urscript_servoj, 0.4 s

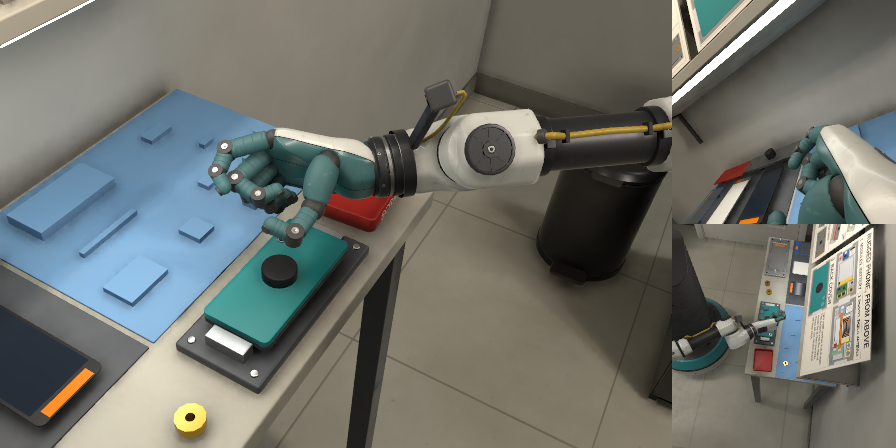R joints -13 57 112 93 -4 32, 497 -321 119, 52 81 -26, 86 -48 19, 28, tips 16 17 107, 16 77 108, 6 43 74, -10 40 66, -21 39 59. Torso joints 355. Base. Camera 352 128 548, 9 -72 -68, -98 -17 5
servoj([-0.2342, 0.9862, 1.9597, 1.6311, -0.0742, 0.5511])
rq_move(179)
set_thumb([0.016, 0.017, 0.107])
set_index([0.016, 0.077, 0.108])
set_middle([0.006, 0.043, 0.074])
set_ring([-0.010, 0.040, 0.066])
set_little([-0.021, 0.039, 0.059])
set_torso([0.355])
set_base([0.000, 0.000, 0.0000])

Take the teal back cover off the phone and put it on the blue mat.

servoj([-0.1888, 0.8986, 1.9590, 1.0948, -0.2688, 0.9741])
set_index([0.016, 0.077, 0.107])
set_middle([0.006, 0.043, 0.073])
set_ring([-0.010, 0.040, 0.065])
set_torso([0.356])
set_base([0.000, 0.000, 0.0001])
